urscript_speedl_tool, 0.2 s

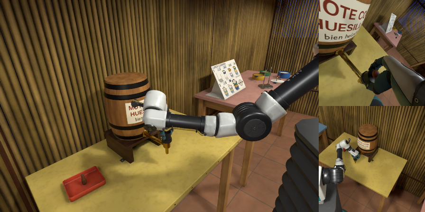R 9 438 694, 0 100 1, 47 -1 88, 32, tips 15 24 124, 23 70 125, 6 70 125, -10 43 56, -22 42 51. Base. Camera 621, -2 40 92, 100 5 0

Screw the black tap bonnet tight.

speedl(in_tool([-0.001, 0.000, -0.002, 0.00, 0.00, 0.01]), a=5)
rq_move(211)
set_thumb([-0.002, -0.005, 0.000])
set_index([0.000, 0.000, 0.000])
set_middle([0.000, 0.000, 0.000])
set_ring([0.000, 0.000, 0.000])
set_little([0.000, 0.000, 0.000])
set_base([0.000, 0.000, 0.00])
